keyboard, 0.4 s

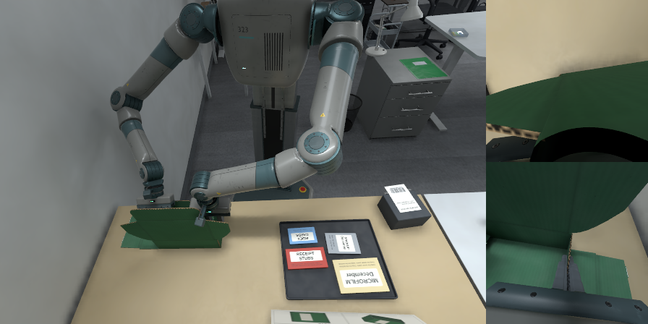R -401 864 411, -1 78 -63, -100 0 1, 2. L -171 825 422, -1 100 0, -100 -1 3, 25. Base. Camera 883, -7 74 67, 100 9 0

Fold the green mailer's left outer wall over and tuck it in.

R> x2 L> f4 x17
